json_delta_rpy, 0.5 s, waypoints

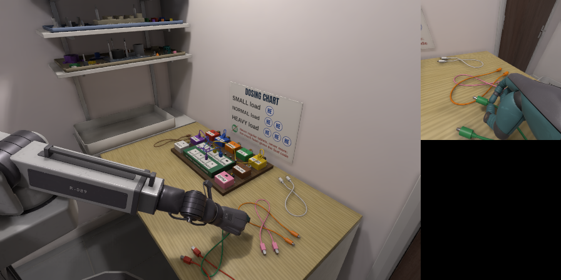R 530 -396 35, 46 27 -85, 50 -87 0, 0, tips 17 39 105, 20 52 102, 7 31 71, -8 28 65, -17 31 56. Base. Camera 71 -756 693, 60 63 -49, 71 -70 -3

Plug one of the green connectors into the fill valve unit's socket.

{"arm": {"position": {"x": 0.5, "y": 0.3, "z": -9.2}, "rotation": {"roll": -0.4, "pitch": -0.2, "yaw": 0.5}, "grip": 0.01, "thumb": {"thumb_x": 1.7, "thumb_y": 11.4, "thumb_z": -7.4}, "index": {"index_x": 1.7, "index_y": -10.1, "index_z": -7.4}, "middle": {"middle_x": 0.0, "middle_y": 0.5, "middle_z": -0.9}, "ring": {"ring_x": 0.0, "ring_y": 0.4, "ring_z": -1.7}, "little": {"little_x": 0.5, "little_y": -0.3, "little_z": 1.1}}}
